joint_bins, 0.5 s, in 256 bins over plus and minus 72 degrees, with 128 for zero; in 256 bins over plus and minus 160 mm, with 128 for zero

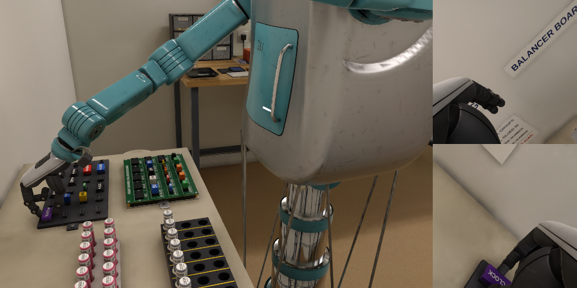R joints 53 10 -71 54 21 -51 57, 590 -93 28, 0 0 -100, 100 0 0, 7, tips 15 31 124, 16 61 125, 6 44 72. L joints 99 -3 -56 72 48 -109 59, 517 -36 506, 0 0 -100, -100 0 0, 96, tips 15 12 123, 21 -106 124, 4 -106 125. Torso joints 445. Base. Camera 397 654 476, -23 -89 -39, -97 25 0

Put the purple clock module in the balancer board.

131 144 125 152 142 126 112 0 128 128 128 128 128 128 128 128 125 128 128 128 128 128 128 128 255 128 128 128 128 128 128 128 128 128 128 128 128 128
